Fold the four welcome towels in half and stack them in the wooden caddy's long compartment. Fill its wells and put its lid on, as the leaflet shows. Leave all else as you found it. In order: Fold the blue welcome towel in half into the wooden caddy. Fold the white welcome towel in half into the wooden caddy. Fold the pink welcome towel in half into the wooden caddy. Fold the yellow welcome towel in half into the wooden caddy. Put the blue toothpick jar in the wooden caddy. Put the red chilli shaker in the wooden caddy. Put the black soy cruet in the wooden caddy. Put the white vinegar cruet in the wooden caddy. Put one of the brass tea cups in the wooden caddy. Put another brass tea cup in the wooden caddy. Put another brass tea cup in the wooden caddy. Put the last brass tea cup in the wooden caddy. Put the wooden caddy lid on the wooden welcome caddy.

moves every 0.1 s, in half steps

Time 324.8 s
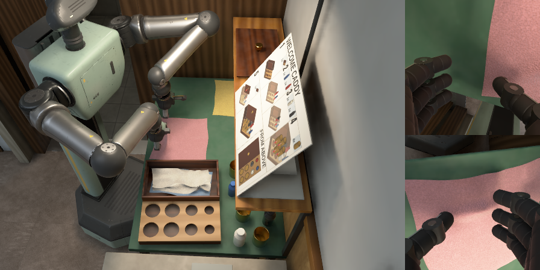C552 R447802479501594535504465594044t500468645i523532647m500531647r477531647e427707387 L455800522501594535496535406047t500533645i523468646m500469646r477469647e498698541

R498496505494500500500 L540488481492500501500e490452530
R500496506492500501500r500501500 L546490481492500501500e497478542
R501496508492500501500 L551490481491500499500e500496545
R502496510494500500500 L549494482491500499500
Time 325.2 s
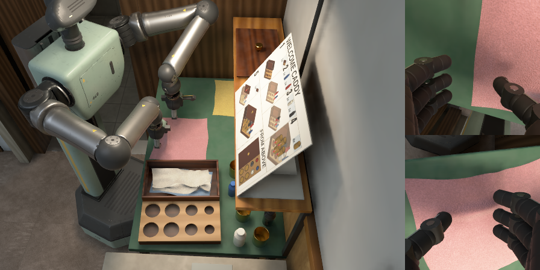C552 R447801480500596529504471595047t500467645i523532646m500531647r477531647e430705391 L466798518501596529496529404047t500533645i523468646m500469646r477469647e497692549

R501498508494500500500 L547494478494500500500
R501498508492502501500 L545494477494500500500
R499498509492500501500 L543496477491500499500
R500498511492500501500 L538500477489500500500
